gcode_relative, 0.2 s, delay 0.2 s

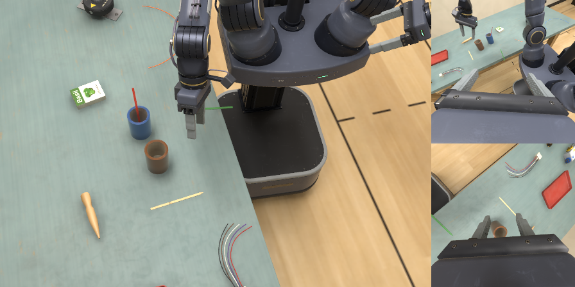R 441 -393 221, 41 -1 -91, 81 -45 37, 57. L 333 61 370, -21 -78 -59, -90 39 -20, 110. Camera 1091 -502 1279, -49 12 -87, 17 98 4

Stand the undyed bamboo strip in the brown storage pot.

T1 G91 G1 X18.1 Y1.2 Z-21.8 A-4.7 B4.1 C5.1 S36.6
